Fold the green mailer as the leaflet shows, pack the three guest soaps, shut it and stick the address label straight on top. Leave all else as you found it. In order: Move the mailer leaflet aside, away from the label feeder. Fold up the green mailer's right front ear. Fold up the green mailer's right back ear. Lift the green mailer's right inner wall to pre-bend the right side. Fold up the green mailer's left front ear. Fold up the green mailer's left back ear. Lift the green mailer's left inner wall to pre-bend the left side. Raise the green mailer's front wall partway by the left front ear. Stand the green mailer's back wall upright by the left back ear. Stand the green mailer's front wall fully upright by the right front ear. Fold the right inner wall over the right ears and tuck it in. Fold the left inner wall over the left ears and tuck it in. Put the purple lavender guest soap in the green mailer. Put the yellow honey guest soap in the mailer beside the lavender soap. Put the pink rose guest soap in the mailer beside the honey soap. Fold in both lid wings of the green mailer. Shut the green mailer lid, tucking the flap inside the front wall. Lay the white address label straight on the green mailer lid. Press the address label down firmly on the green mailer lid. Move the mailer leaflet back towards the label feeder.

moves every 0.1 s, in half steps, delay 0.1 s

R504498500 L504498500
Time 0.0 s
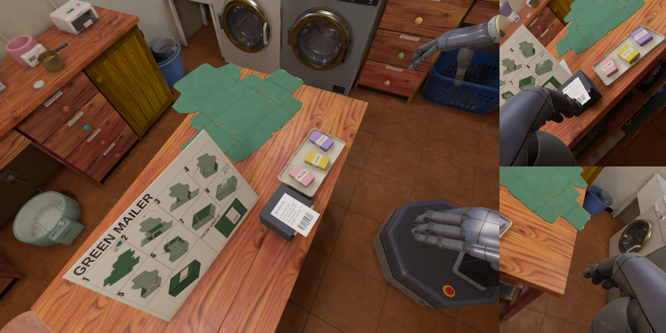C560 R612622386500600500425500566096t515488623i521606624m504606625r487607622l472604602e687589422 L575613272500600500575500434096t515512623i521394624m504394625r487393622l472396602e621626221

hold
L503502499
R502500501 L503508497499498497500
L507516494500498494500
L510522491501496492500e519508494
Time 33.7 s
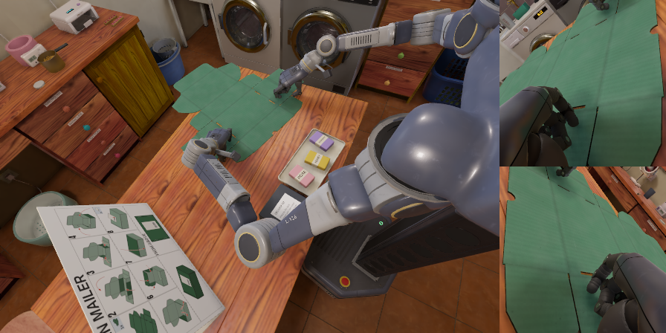C560 R517682432484599496404483477030t514516607i516578608m506544574r490540566l478539560e625620432 L458682373504599516476517404030t514484607i516422608m506457574r490460566l479461560e490633277

R540502473499496502500 L554502469501494498500e539526459
R548502469499494502500t503499500 L562502466t504501500e547528456
R548502469498494499500 L565502465501496498500e552528458
R545502472498494499500t504499500 L562502468501494498500t504500500e555528463
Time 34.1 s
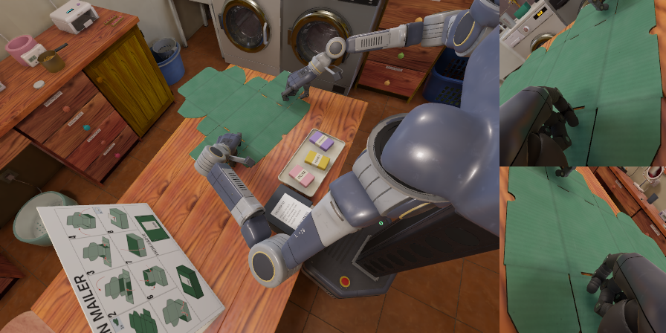C560 R526682427483598496405483473030t514515607i516578608m506544574r490540566l478539560e634620429 L470682366503599517480517404031t515485607i516422608m506457574r490460566l479461560e499639267

R540502474 L553502473501494498500e552524471
R533500481498496499500t504500500 L543500476e543516478
R524490492 L522490481t504500500e521506484
R516476504t503500500 L502476484e500496489
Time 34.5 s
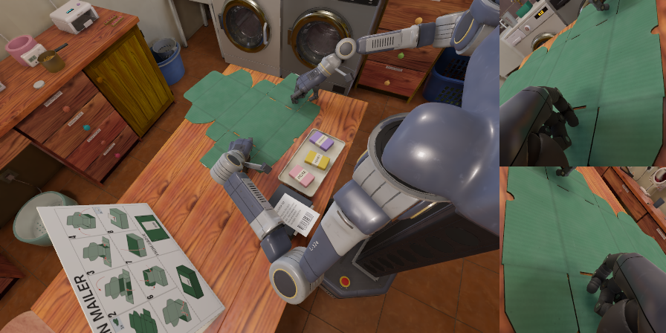C560 R533681424484599495406483470031t517515607i516578608m506544574r490540566l478539560e640620427 L478681361503598517482517403031t518485607i516422608m506457574r490460566l479461560e508642262

R510452506t501500500 L494452489500498500500t501499500e485486490
R504438501t498500500 L498438495t498499500e478480491
R503456499 L503458499t497500500
L503484499
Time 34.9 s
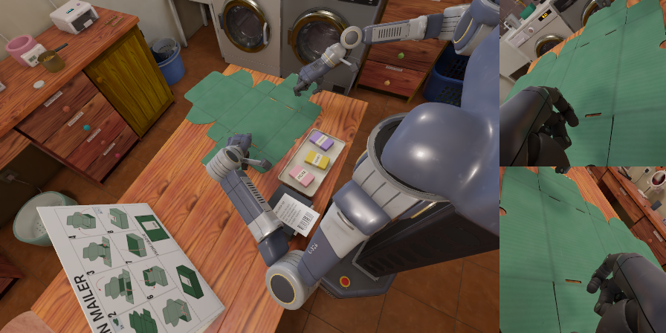C560 R535671425484599495406483470031t517515607i516578608m506544574r490540566l478539560e643615429 L477671360503598517483517403030t517484607i516422608m506457574r490460566l479461560e505639260

Lt499500500
hold
hold
hold
L512502526497500501500
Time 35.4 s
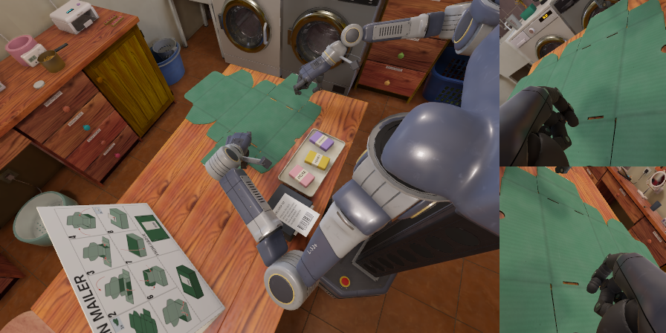C560 R535671425484599495406483471031t516515607i516578608m506544574r490540566l478539560e643615429 L477671360503598517483517403030t516484607i516422608m506457574r490460566l479461560e505639260

L522504555493500502500
L528506577489500502500
L532508589489500502500
R504504495501500503500 L536508595489500502500
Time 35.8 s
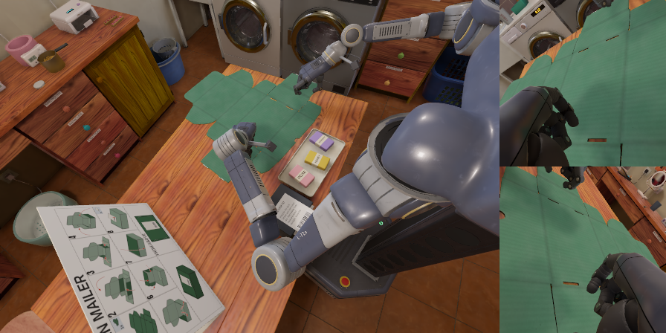C560 R534671425484599495406483471031t516515607i516578608m506544574r490540566l478539560e643615429 L482672375502600509482510402030t516484607i516422608m506457574r490460566l479461560e495637272

R507510492500500504500 L538508596490498503500e454476592
R510514491 L537508593490498505500e461472596
R510514491499500502500 L533510588490500503500e474474597
R510512491499500502500 L526524566493500502500e490486576
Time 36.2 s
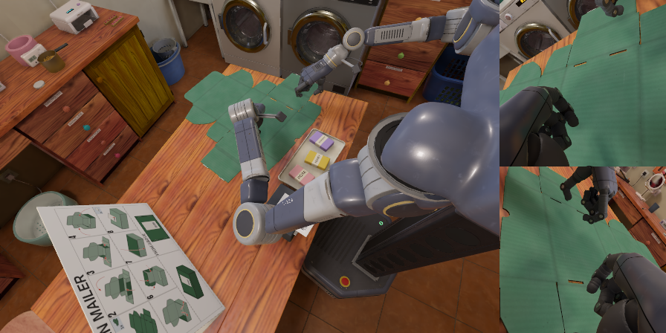C560 R536674424482598494406481471031t516515607i516578608m506544574r490540566l478539560e645617426 L490675396501600501483501402030t516484607i516422608m506457574r490460566l479461560e487631293

R508510490499498502500 L515542540e504500546
R507508492499498502500 L507544515499500502500
R507508494499500502500 L502534501
L500518496
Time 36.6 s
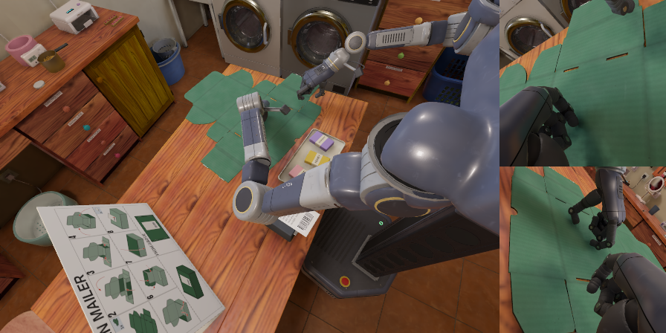C560 R538676422480598494407479470031t516515607i516578608m506544574r490540566l478539560e647620424 L492682402500600499483499402030t516484607i516423607m506457574r490460566l479461560e488632300

L500512496
R498500499 Li500499501
hold
Lt500501500i499499501
